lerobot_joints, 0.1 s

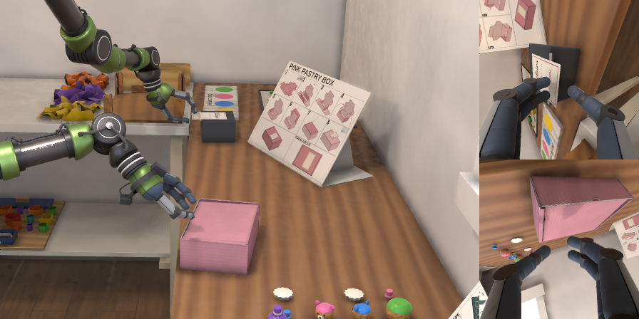R joints -23 -21 120 -41 -72 -47, 474 -132 1008, 71 26 -65, -12 96 26, 24, tips 0 -21 145, 12 20 147, -12 20 147. L joints 67 34 44 14 -73 -67, 445 759 940, 82 5 -58, -57 -3 -82, 26, tips 0 22 146, 12 -21 147, -12 -21 147. Torso joints 776. Base. Camera 530 -1617 1690, 3 93 -36, 100 -3 3
{"right_j1.pos": -23.1, "right_j2.pos": -21.2, "right_j3.pos": 120.1, "right_j4.pos": -41.1, "right_j5.pos": -72.0, "right_j6.pos": -47.1, "right_grip.pos": 19, "right_thumb_x.pos": 0.0, "right_thumb_y.pos": -21.5, "right_thumb_z.pos": 145.4, "right_index_x.pos": 11.5, "right_index_y.pos": 20.2, "right_index_z.pos": 147.1, "right_middle_x.pos": -11.5, "right_middle_y.pos": 20.0, "right_middle_z.pos": 146.7, "left_j1.pos": 67.2, "left_j2.pos": 34.5, "left_j3.pos": 44.4, "left_j4.pos": 14.0, "left_j5.pos": -72.6, "left_j6.pos": -67.4, "left_grip.pos": 20, "left_thumb_x.pos": 0.0, "left_thumb_y.pos": 21.7, "left_thumb_z.pos": 145.6, "left_index_x.pos": 11.5, "left_index_y.pos": -21.5, "left_index_z.pos": 146.6, "left_middle_x.pos": -11.5, "left_middle_y.pos": -20.8, "left_middle_z.pos": 146.7, "t1.pos": 776.5, "forward.pos": 0.0, "left.pos": 0.0, "turn_left.pos": 0.0}

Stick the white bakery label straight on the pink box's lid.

{"right_j1.pos": -23.0, "right_j2.pos": -21.3, "right_j3.pos": 120.2, "right_j4.pos": -41.1, "right_j5.pos": -72.0, "right_j6.pos": -47.1, "right_grip.pos": 20, "right_thumb_x.pos": 0.0, "right_thumb_y.pos": -21.6, "right_thumb_z.pos": 145.1, "right_index_x.pos": 11.5, "right_index_y.pos": 20.3, "right_index_z.pos": 147.1, "right_middle_x.pos": -11.5, "right_middle_y.pos": 20.1, "right_middle_z.pos": 146.6, "left_j1.pos": 65.8, "left_j2.pos": 36.6, "left_j3.pos": 40.4, "left_j4.pos": 13.9, "left_j5.pos": -70.4, "left_j6.pos": -66.4, "left_grip.pos": 14, "left_thumb_x.pos": 0.0, "left_thumb_y.pos": 18.7, "left_thumb_z.pos": 144.1, "left_index_x.pos": 11.5, "left_index_y.pos": -19.2, "left_index_z.pos": 145.6, "left_middle_x.pos": -11.5, "left_middle_y.pos": -18.3, "left_middle_z.pos": 145.7, "t1.pos": 776.5, "forward.pos": 0.0, "left.pos": 0.0, "turn_left.pos": 0.0}
